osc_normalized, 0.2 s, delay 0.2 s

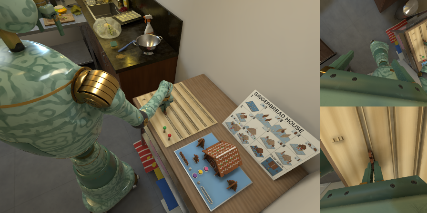R 418 -371 36, -1 0 -100, 71 -71 0, 6. L 347 223 520, 0 0 -100, 0 -100 0, 110. Base. Camera -287 -529 942, 62 16 -77, 29 -96 3

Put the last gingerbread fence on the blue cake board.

[0.000, 0.003, 0.070, 0.000, 0.000, 0.000, 0.87, 0.000, 0.000, 0.000, 0.000, 0.000, 0.000, -1.00, 0.000, 0.000, 0.000]
